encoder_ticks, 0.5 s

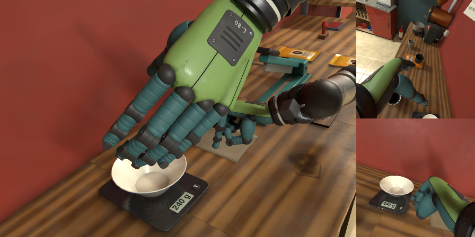R joints 44 -2 -72 100 -18 -88 91, 514 175 134, 45 34 -83, 89 -21 40, 0, tips 21 44 81, 17 47 124, 6 43 75, -10 40 66, -22 39 60. L joints 2 134 2 127 -104 71 -5, 472 452 391, 76 6 -64, 24 -95 20, 96, tips 15 12 123, 21 -106 124, 4 -106 125, -13 -107 122, -28 -104 102. Camera 272 683 554, 47 -71 -53, -86 -50 -9
2546,2025,1224,3190,1846,1052,3089,0,21,44,81,17,47,124,6,43,75,-10,40,66,-22,39,60,2075,3574,2073,3495,860,2854,1993,96,15,12,123,21,-106,124,4,-106,125,-13,-107,122,-28,-104,102

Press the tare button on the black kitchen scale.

2591,2014,1152,3130,1847,1048,3143,0,21,44,81,17,48,125,6,43,75,-10,40,67,-22,39,60,2077,3573,2072,3495,860,2853,1991,96,15,12,123,21,-106,124,4,-106,125,-13,-107,122,-28,-104,102
